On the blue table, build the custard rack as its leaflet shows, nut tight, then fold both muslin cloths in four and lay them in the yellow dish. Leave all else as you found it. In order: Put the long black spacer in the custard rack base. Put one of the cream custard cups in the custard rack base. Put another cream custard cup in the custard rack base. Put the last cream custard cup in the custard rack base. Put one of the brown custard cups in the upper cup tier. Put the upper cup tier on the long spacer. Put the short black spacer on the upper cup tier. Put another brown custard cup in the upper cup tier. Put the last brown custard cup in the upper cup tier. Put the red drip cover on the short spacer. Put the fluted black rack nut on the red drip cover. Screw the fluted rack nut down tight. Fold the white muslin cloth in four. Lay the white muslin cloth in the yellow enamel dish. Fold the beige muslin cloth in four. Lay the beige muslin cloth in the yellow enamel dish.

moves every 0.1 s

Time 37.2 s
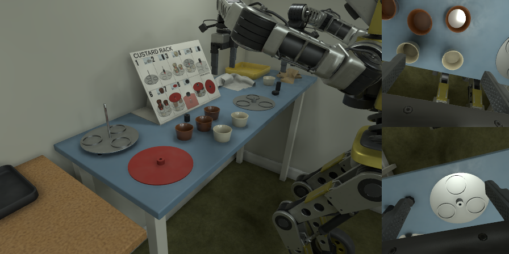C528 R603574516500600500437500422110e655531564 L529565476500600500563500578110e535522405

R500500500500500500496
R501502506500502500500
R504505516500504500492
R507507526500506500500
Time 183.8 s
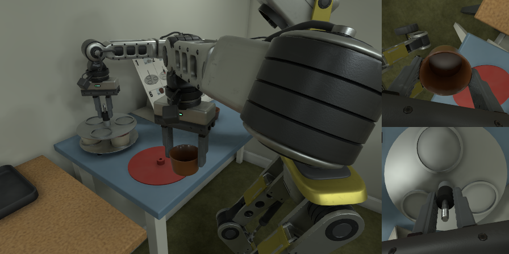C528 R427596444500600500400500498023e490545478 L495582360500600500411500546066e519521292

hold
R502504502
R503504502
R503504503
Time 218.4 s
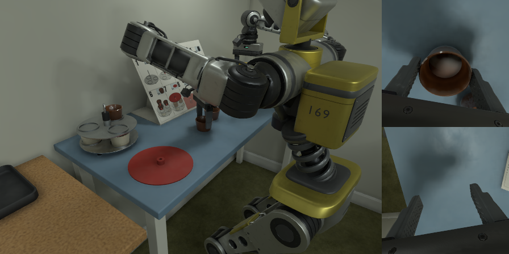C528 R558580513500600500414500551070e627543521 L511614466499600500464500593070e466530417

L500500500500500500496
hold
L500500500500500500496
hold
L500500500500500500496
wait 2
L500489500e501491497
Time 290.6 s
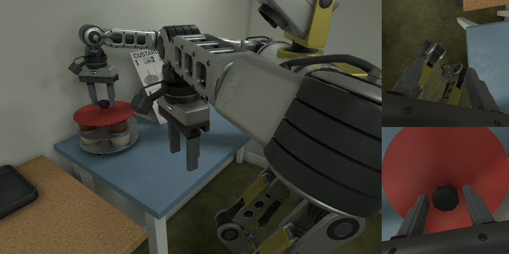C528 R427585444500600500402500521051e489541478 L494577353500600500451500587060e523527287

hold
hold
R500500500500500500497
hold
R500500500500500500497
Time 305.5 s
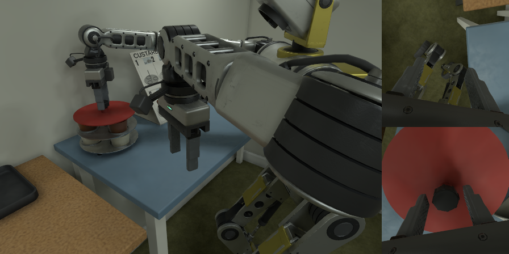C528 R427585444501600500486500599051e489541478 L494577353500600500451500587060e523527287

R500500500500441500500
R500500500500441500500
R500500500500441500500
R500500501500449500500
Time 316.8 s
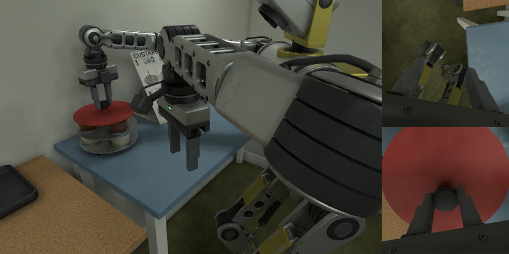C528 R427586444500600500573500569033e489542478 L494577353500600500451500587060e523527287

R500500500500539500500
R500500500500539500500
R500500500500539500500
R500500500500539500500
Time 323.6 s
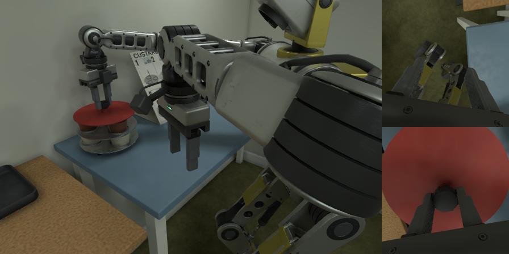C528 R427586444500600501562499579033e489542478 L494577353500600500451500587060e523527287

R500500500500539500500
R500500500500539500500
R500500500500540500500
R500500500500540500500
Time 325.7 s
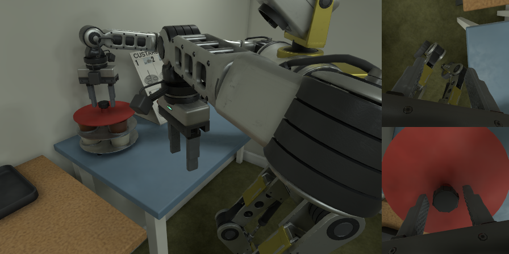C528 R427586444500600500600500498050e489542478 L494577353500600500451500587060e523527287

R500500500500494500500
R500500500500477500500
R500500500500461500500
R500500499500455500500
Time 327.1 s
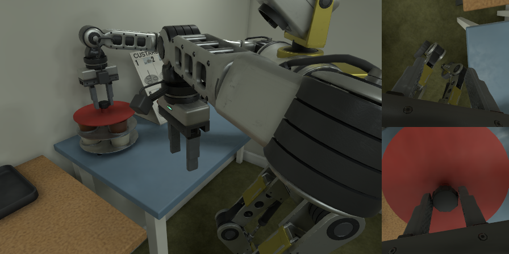C528 R427586444500600500578500562038e489542478 L494577353500600500451500587060e523527287

R500500500500500500493
hold
R501500500500500500493
hold
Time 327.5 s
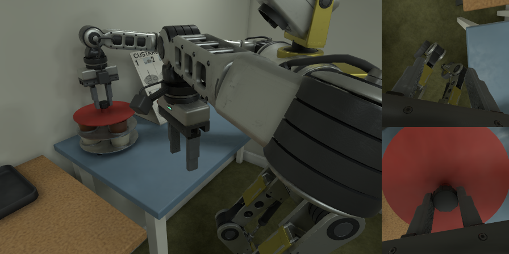C528 R427586444500600500578500563033e489542478 L494577353500600500451500587060e523527287

hold
R500500500
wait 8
R500500500500501500500
R500500500500505500500
R500500500500510500500
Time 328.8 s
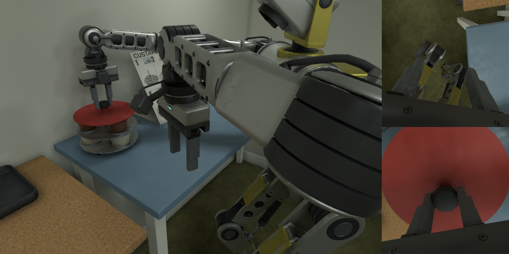C528 R427586444500600500580500559033e489542478 L494577353500600500451500587060e523527287

R500500501500511500504
R500500501500509500500
R500500501500506500500
R500500500500505500500
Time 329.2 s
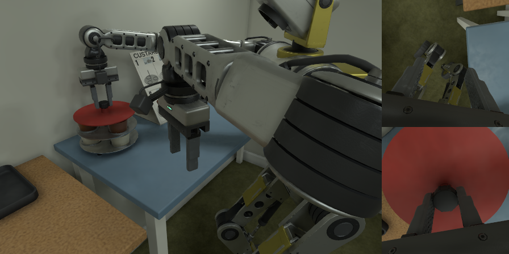C528 R427586444500600500586500552033e489542478 L494577353500600500451500587060e523527287

R500500500500505500500
R500500500500505500500
R500500500500505500500
R500500500500505500500
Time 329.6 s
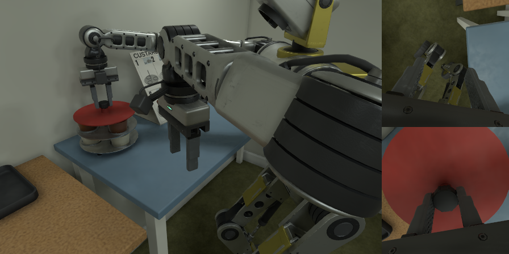C528 R427586444500600500588500547033e489542478 L494577353500600500451500587060e523527287

R500500500500506500500
R500500500500499500500
hold
hold
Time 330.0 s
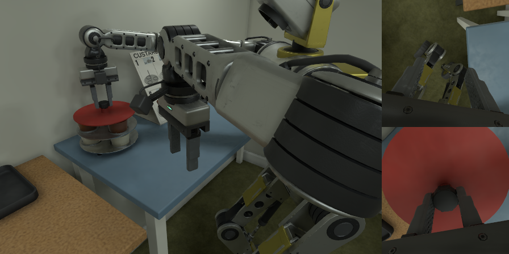C528 R427586444500600500589500546033e489542478 L494577353500600500451500587060e523527287

hold
hold
R500500500500500500518
hold
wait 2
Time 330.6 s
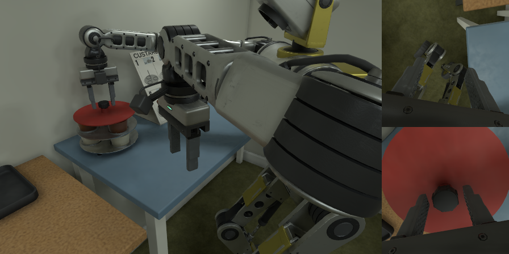C528 R427586444500600500589500545051e489542478 L494577353500600500451500587060e523527287

hold
R500500500500493500500
R500500500500479500500
R500500500500481500500
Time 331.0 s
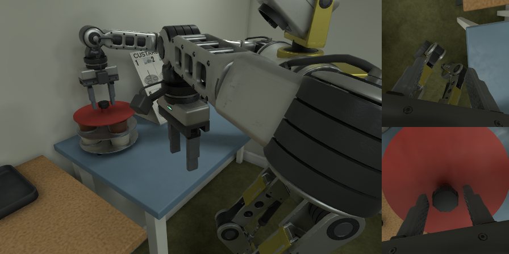C528 R427586444500600500581500558051e489542478 L494577353500600500451500587060e523527287

hold
hold
hold
hold
R500500500500500500460
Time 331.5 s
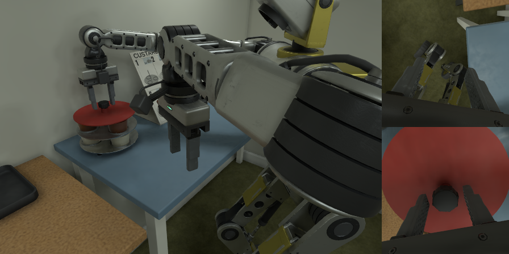C528 R427586444500600500578500563051e489542478 L494577353500600500451500587060e523527287

R500500500500500500460
R500500500500500500490
R500500500500500500490
R500500500500500500490
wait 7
R500500500500501500500
R500500500500505500500
R500500500500510500500
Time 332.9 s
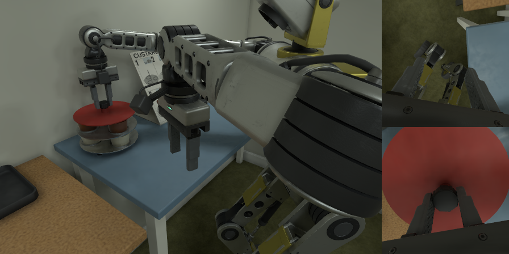C528 R427586444500600500579500562033e489542478 L494577353500600500451500587060e523527287

R500500500500512500500
R500500500500509500500
R500500500500506500500
R500500501500506500500
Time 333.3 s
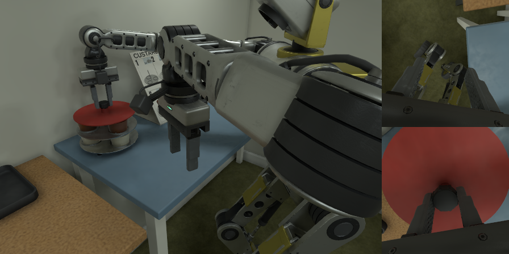C528 R427586444500600500585500553032e489542478 L494577353500600500451500587060e523527287

R500500500500500500500
hold
hold
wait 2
R500500500500498500518
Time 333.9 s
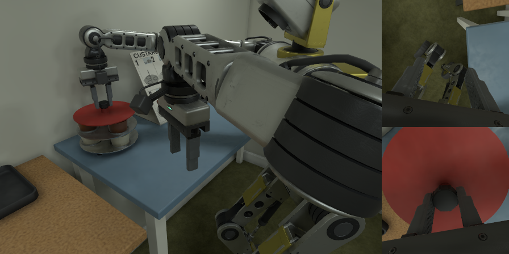C528 R427586444500600500586500552032e489542478 L494577353500600500451500587060e523527287

hold
hold
hold
hold
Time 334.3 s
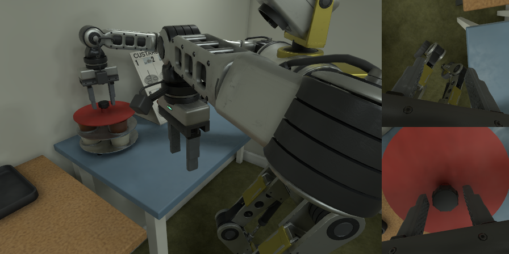C528 R427586444500600500585500553050e489542478 L494577353500600500451500587060e523527287

R500500500500500500460
R500500500500500500460
R500500500500500500460
R500500500500500500490
R500500500500500500490
R500500500500500500490
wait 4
R500500500500502500500
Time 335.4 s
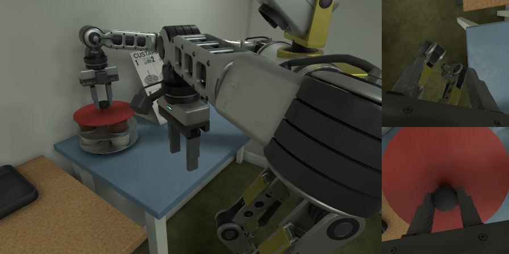C528 R427586444500600500585500553032e489542478 L494577353500600500451500587060e523527287

R500500500500504500500
R500500500500505500500
R500500500500506500500
R500500500500505500500
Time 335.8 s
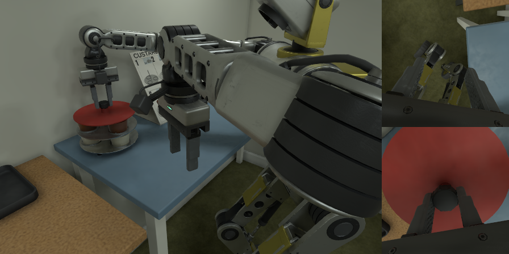C528 R427586444500600500587500549032e489542478 L494577353500600500451500587060e523527287

R500500500500504500500
R500500500500504500500
hold
R500500500500503500500
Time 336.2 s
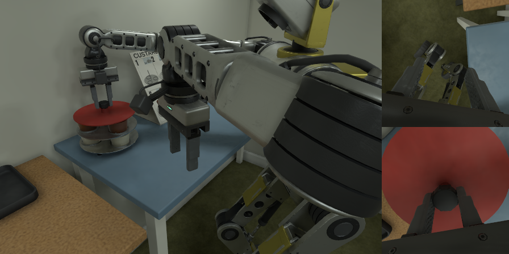C528 R427586444500600500588500548032e489542478 L494577353500600500451500587060e523527287

R500500500500504500500
hold
R500500500500504500500
hold
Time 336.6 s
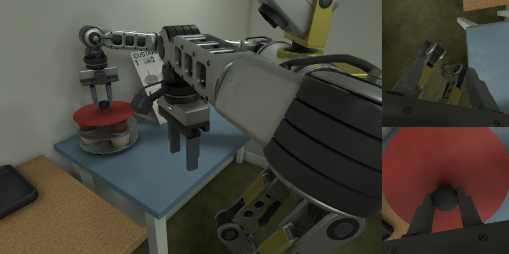C528 R427586444500600500589500545032e489542478 L494577353500600500451500587060e523527287

R500500500500503500500
R500500500500504500500
hold
R500500501500505500500
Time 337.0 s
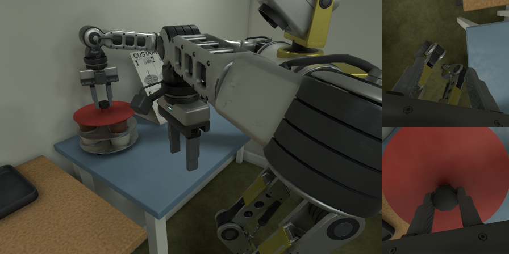C528 R427586444500600500590500543032e489542478 L494577353500600500451500587060e523527287

R500500501500506500500
R500500501500506500500
R500500500500506500500
R500500500500506500500
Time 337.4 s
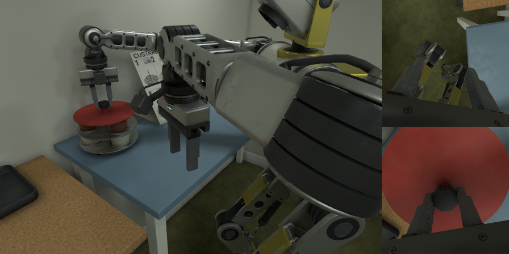C528 R427586444500600500593500538032e489542478 L494577353500600500451500587060e523527287

R500500500500507500500
R500500500500507500500
R500500501500506500500
R500500500500506500500
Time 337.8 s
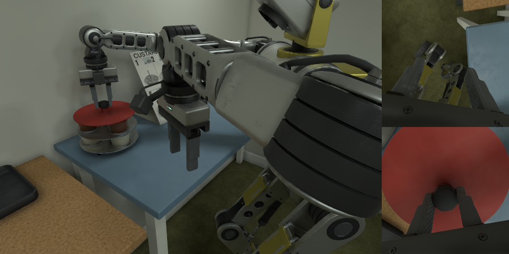C528 R427586444500600500595500532032e489542478 L494577353500600500451500587060e523527287

R500500500500506500500
R500500500500505500500
R500500500500504500500
R500500500500504500500
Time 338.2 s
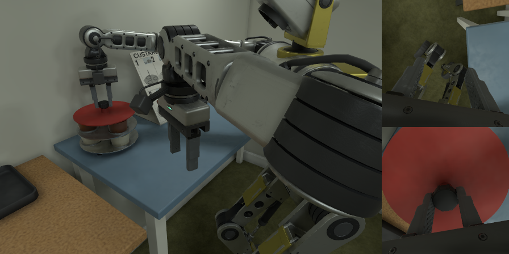C528 R427586444500600500596500529032e489542478 L494577353500600500451500587060e523527287

R500500500500504500500
R500500500500504500500
R500500500500504500500
R500500500500504500500
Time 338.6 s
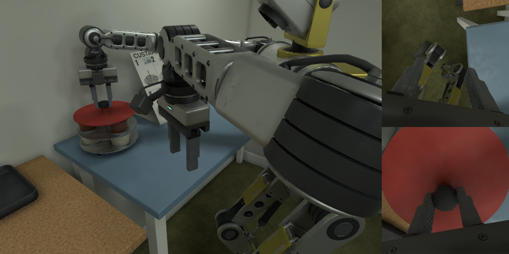C528 R427586444500600500596500527032e489542478 L494577353500600500451500587060e523527287

R500500500500504500500
R500500500500504500500
R500500501500504500500
R500500501500504500500
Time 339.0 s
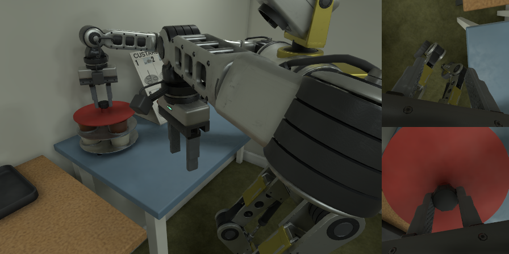C528 R427586444500600500597500525032e489542478 L494577353500600500451500587060e523527287

R500500501500505500500
hold
R500500500500504500500
R500500500500504500500
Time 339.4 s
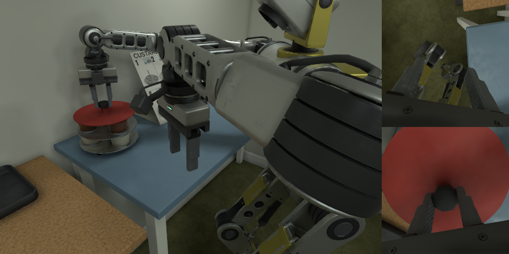C528 R427586444500600500597500522032e489542478 L494577353500600500451500587060e523527287

R500500500500504500500
R500500500500504500500
R500500501500504500500
hold
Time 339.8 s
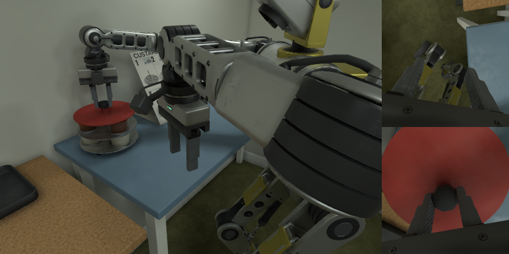C528 R427586444500600500598500520032e489543478 L494577353500600500451500587060e523527287

hold
R500500500500505500500
R500500500500507500500
R500500500500508500500
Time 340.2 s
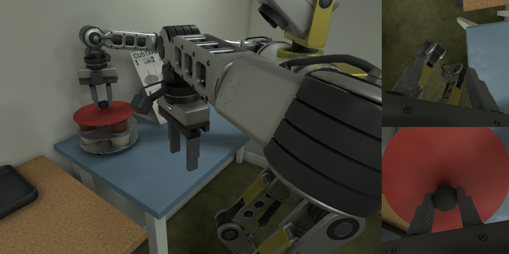C528 R427586444500600500599500516032e489543479 L494577353500600500451500587060e523527287

R500500500500508500500
R500500500500508500500
R500500501500508500500
R500500501500507500500
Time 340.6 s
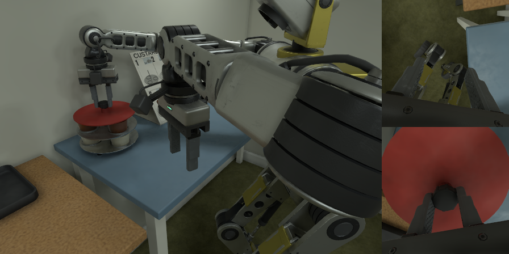C528 R427586444500600500600500509032e489543479 L494577353500600500451500587060e523527287

R500500501500506500500
hold
R500500500500505500500
R500500500500505500500
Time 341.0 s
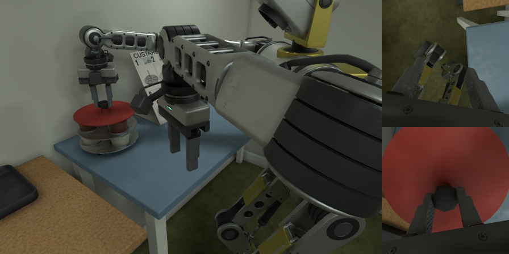C528 R427586444500600500600500505032e489543479 L494577353500600500451500587060e523527287

R500500500500505500500
R500500500500507500500
R500500500500508500500
R500500501500507500500
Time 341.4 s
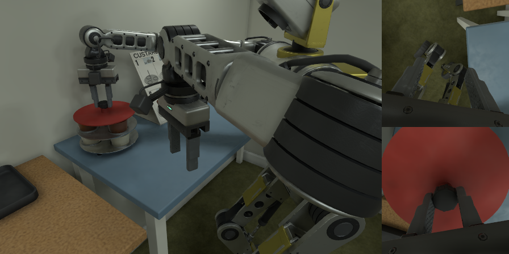C528 R427586444500600500600500500032e489543479 L494577353500600500451500587060e523527287

hold
R500500500500504500500
R500500500500505499500
hold
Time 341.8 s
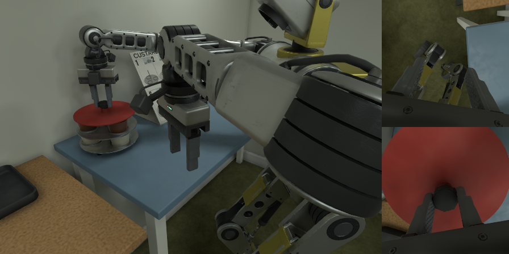C528 R427586444500600500600500496032e489543478 L494577353500600500451500587060e523527287

R500500500500504500500
R500500500500506500500
R500500500500508500500
R500500500500507500500
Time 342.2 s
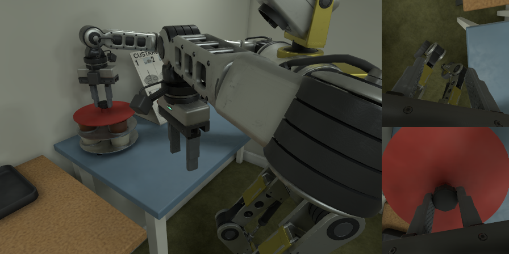C528 R427586444500600500600500491033e489543478 L494577353500600500451500587060e523527287

R500500500500505500500
R500500501500505500500
R500500501500505500500
R500500500500499500500
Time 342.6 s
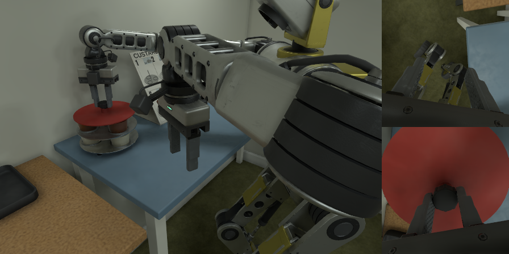C528 R427586444500600499599500489032e489543478 L494577353500600500451500587060e523527287

hold
hold
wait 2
R500500500500499500532
hold
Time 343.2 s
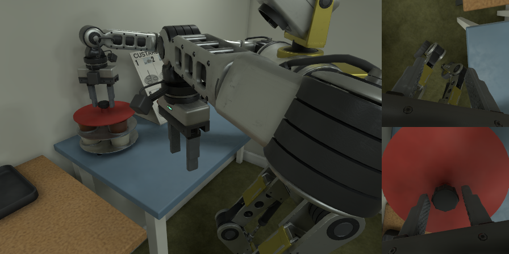C528 R427586444500600499599500490062e489543478 L494577353500600500451500587060e523527287

hold
R500500500500499500500
hold
hold
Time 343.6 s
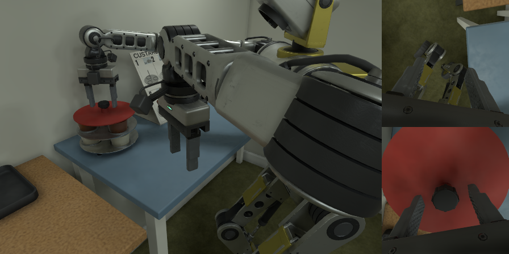C528 R427586444500600499600500490064e489543478 L494577353500600500451500587060e523527287

R500490500500498500500
R501478500500495500500
R503469499500492500500
R506467500501490500500
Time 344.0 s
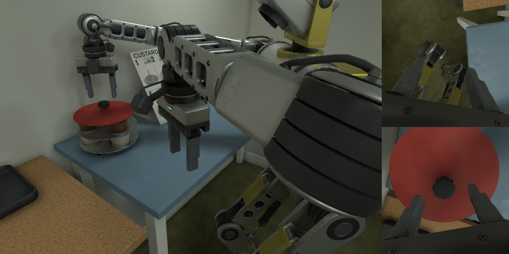C528 R427576444500600499600500500064e489538477 L494577353500600500451500587060e523527287

R507476501501487500500
R507488501500484500500
R507495501500483500500
R509496501500483500500
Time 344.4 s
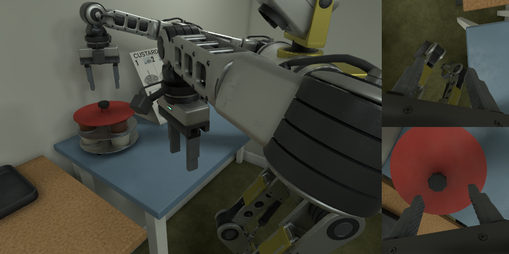C528 R431570444500600500597500524064e490535479 L494577353500600500451500587060e523527287

R510496501500483500500
R511497502500482500500e504495511
R511498502500482500500e504494511
R511498501500483499500e505496510
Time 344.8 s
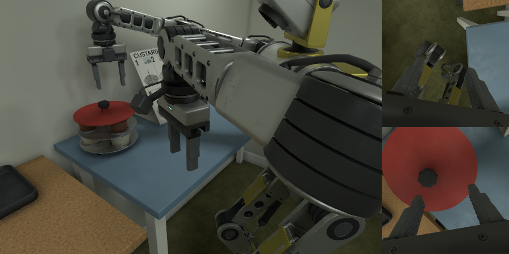C528 R436569445500600500587500549064e492534484 L494576353500600500451500587060e523527287

R511498501500483499500e505494509
R511498501500483500500e506492510
R511497502500483500500
R511497502500483500500
